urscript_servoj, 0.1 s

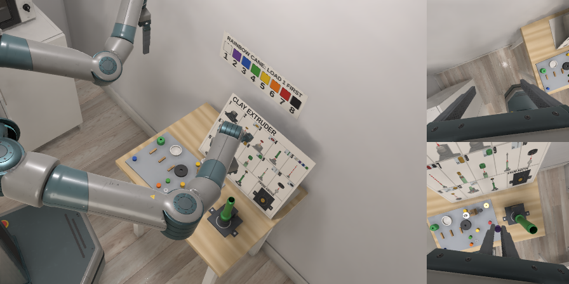R joints 79 43 -91 82 -97 80 -131, 681 -327 193, 0 0 -100, -17 -99 0, 17. L joints 66 -24 51 87 -64 -116 -50, 675 308 310, 0 0 -100, 0 -100 0, 128. Torso joints 807. Base. Camera 146 -857 1434, 39 44 -81, 85 -51 13
servoj([1.3703, 0.7551, -1.5830, 1.4255, -1.6990, 1.3994, -2.2864]) # right
rq_move(221) # right
servoj([1.1567, -0.4111, 0.8876, 1.5161, -1.1177, -2.0163, -0.8672]) # left
rq_move(0) # left
set_torso([0.807])
set_base([0.000, 0.000, 0.0000])

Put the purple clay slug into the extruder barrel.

servoj([1.4128, 0.8269, -1.5585, 1.3870, -1.6597, 1.4461, -2.3079]) # right
rq_move(227) # right
set_base([0.000, 0.000, -0.0001])
